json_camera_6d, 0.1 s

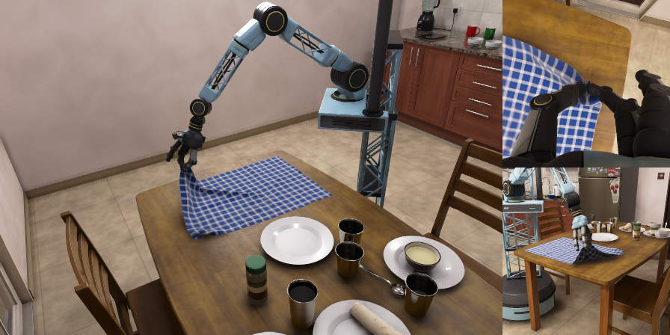R -302 -5 1698, -31 92 26, -61 -40 69, 0, tips 0 -13 174, 30 94 176, 0 11 176, -30 94 177. Camera 968, -5 -87 -50
{"arm": {"position": [-0.302, -0.005, 1.698], "rotation": [-0.733, -0.057, -0.678, -0.606, -0.397, 0.689], "gripper": 0.000, "thumb": [0.000, -0.013, 0.174], "index": [0.030, 0.094, 0.176], "middle": [0.000, 0.011, 0.176], "ring": [-0.030, 0.094, 0.177]}}

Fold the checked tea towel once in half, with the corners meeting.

{"arm": {"position": [-0.284, -0.030, 1.695], "rotation": [-0.691, -0.120, -0.713, -0.625, -0.397, 0.672], "gripper": 0.000, "thumb": [0.000, -0.002, 0.170], "index": [0.030, 0.094, 0.176], "middle": [0.000, -0.006, 0.169], "ring": [-0.030, 0.094, 0.177]}}
